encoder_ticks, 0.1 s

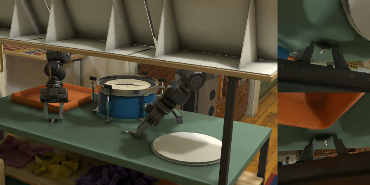R joints 68 12 -91 34 -33 10 66, 762 -132 836, 45 46 -77, -72 70 0, 48. L joints 64 39 -92 74 -32 6 60, 634 216 836, 33 -55 -76, 86 51 0, 48. Torso joints 802. Base. Camera 1731 1103 1386, -75 -61 -27, -64 77 3
2822,2184,1009,2433,1678,2165,2800,48,2782,2496,1005,2895,1687,2112,2736,48,802,0,0,2048

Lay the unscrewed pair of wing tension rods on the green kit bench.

2831,2204,1021,2475,1665,2142,2808,48,2793,2505,1011,2916,1674,2105,2745,48,802,0,0,2048
